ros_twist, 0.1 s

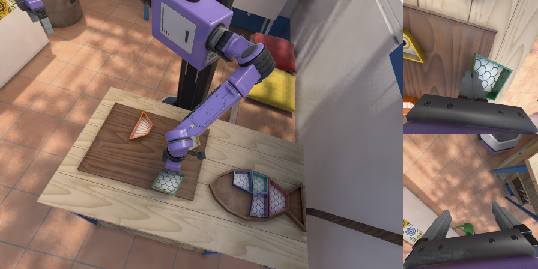R 506 -430 222, 0 0 -100, 0 100 0, 94. L 565 404 99, 12 6 -99, 86 48 14, 3. Base. Camera 808 563 879, -49 -20 -85, -62 76 19

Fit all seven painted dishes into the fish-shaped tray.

right_twist: {linear: {x: 0.000, y: 0.000, z: 0.000}, angular: {x: 0.00, y: 0.00, z: 0.00}}
right_gripper: {position: 0.094}
left_twist: {linear: {x: -0.052, y: 0.110, z: -0.005}, angular: {x: -0.01, y: -0.02, z: 0.74}}
left_gripper: {position: 0.000}
cmd_vel: {linear: {x: 0.000, y: 0.000}, angular: {z: 0.00}}
